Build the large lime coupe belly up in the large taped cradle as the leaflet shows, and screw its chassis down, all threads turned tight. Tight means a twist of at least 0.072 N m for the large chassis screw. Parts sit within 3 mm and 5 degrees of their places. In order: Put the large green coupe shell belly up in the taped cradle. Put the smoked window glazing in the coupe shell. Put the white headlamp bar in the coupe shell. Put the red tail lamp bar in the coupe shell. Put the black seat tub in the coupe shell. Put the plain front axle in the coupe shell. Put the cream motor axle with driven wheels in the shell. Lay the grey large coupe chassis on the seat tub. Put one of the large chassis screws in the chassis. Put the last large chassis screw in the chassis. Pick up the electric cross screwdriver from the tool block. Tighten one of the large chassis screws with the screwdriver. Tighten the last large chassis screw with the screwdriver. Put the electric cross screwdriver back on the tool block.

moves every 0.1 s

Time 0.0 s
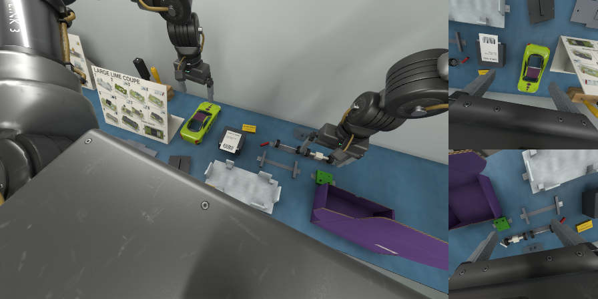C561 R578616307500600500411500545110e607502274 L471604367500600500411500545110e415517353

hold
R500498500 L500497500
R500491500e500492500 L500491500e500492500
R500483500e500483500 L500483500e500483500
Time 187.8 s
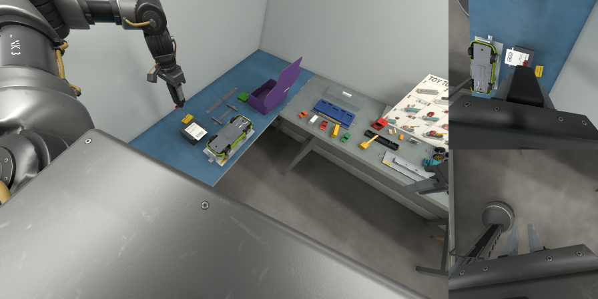C561 R624603275500600500599500488020e645516221 L446618382500600500423500564042e398531350

B506500574
B506500578
R499499500 B506501581
L499499500 B506501585
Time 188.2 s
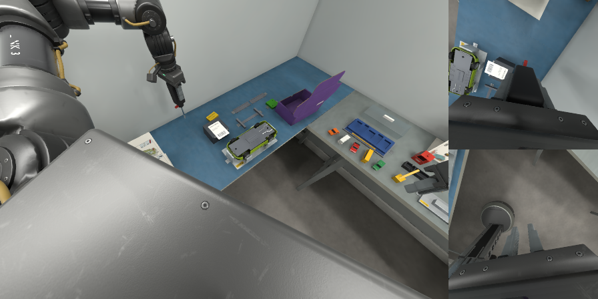C561 R624604275500600500599500488020e645516221 L446618382500600500423500564042e398531350

B507501586
B507501586
B507501585
B507501583
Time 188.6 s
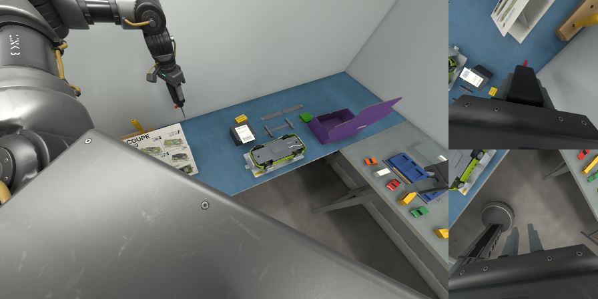C561 R624603276500600500599500488020e645516221 L446618382500600500423500564042e398531350

R500500499 B506501581
B506501577
B505500572
B505500566
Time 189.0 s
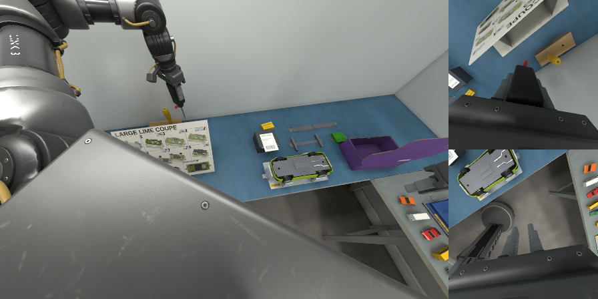C561 R624603276500600500599500488020e645516221 L446618382500600500423500564042e398531350

B505500559
B504500552
L502498499 B503500544
R501500498 B503500536
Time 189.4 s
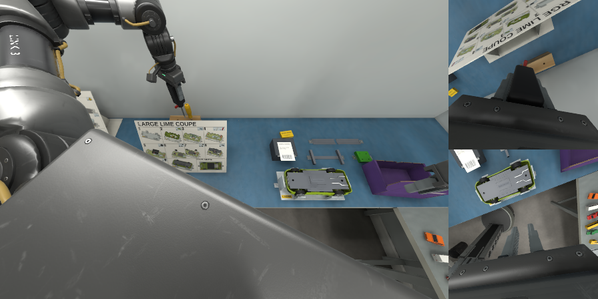C561 R625603275500600499599500488020e645516221 L446618382500600500423500564042e398531349

B502500527
R501500498 L501499499 B501500516
R501500498 L502499500
hold
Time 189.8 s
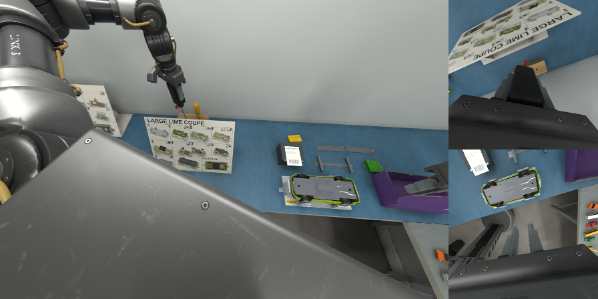C561 R625603275500600500599500488020e645516221 L446618382500600500423500564042e398531350

L502498499
hold
R500500499
hold
